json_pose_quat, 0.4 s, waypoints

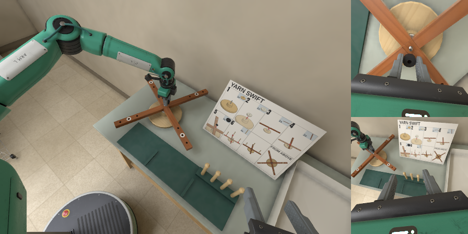R 638 -228 492, 54 54 -64, 71 -70 0, 56. L 713 323 125, -1 -1 -100, 76 65 -1, 27. Base. Camera 477 -186 779, 29 50 -82, 89 -45 4
{"right": {"position": [0.638, -0.228, 0.492], "rotation": [0.161, -0.836, -0.349, -0.392], "gripper": 0.056}, "left": {"position": [0.713, 0.323, 0.125], "rotation": [0.000, -0.420, -0.908, 0.007], "gripper": 0.027}, "base": [0.000, 0.000, 0.000]}

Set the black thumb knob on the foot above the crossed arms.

{"right": {"position": [0.637, -0.228, 0.492]}, "left": {"position": [0.713, 0.323, 0.119], "rotation": [-0.001, -0.421, -0.907, 0.006], "gripper": 0.000}}
